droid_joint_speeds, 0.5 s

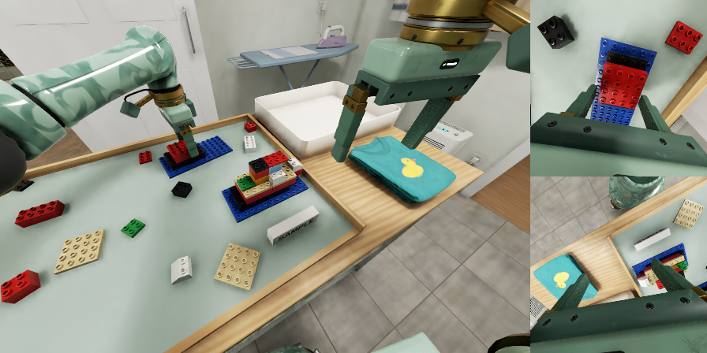R joints 139 55 -82 124 -105 136 -156, 381 -227 200, 0 0 -100, 0 100 0, 110. L joints 113 8 -87 50 133 -119 17, 664 89 58, 0 0 -100, 91 41 0, 75. Torso joints 179. Base. Head -14 46. Camera 219 -20 351, 67 -17 -72, -25 -97 0

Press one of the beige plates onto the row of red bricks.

[0.00, 0.00, 0.00, 0.00, 0.00, 0.00, 0.00, 0.00, 0.25, 0.27, -0.13, 0.89, 0.30, 0.05, 0.91, 0.32, 0.000, 0.000, 0.000, 0.000, 0.00, 0.00]
